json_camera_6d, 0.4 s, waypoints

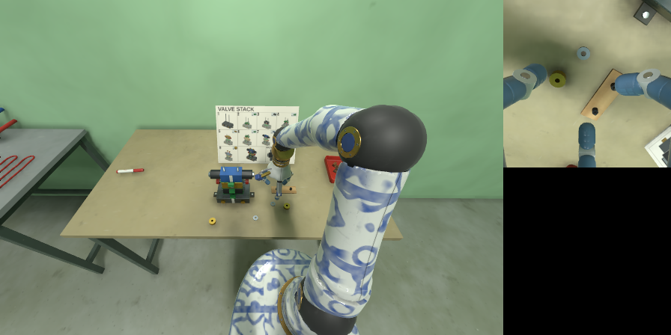R 101 79 743, 0 67 74, 1 -74 67, 67, tips 0 -49 147, 32 18 138, -34 19 142. Base. Head 0 48. Camera 731, 0 -67 -74
{"arm": {"position": [0.101, 0.079, 0.743], "rotation": [-1.000, -0.011, 0.003, 0.010, -0.744, 0.668], "gripper": 0.067, "thumb": [0.000, -0.049, 0.147], "index": [0.032, 0.018, 0.138], "middle": [-0.034, 0.019, 0.142]}, "base": [0.000, 0.000, 0.000], "head": [0.001, 0.839]}

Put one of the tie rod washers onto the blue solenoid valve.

{"arm": {"position": [0.095, 0.138, 0.799], "rotation": [-1.000, -0.009, 0.004, 0.010, -0.747, 0.665], "gripper": 0.037, "thumb": [0.000, -0.030, 0.132], "index": [0.021, 0.012, 0.132], "middle": [-0.019, 0.011, 0.132]}, "base": [0.000, 0.000, 0.000], "head": [0.002, 0.839]}
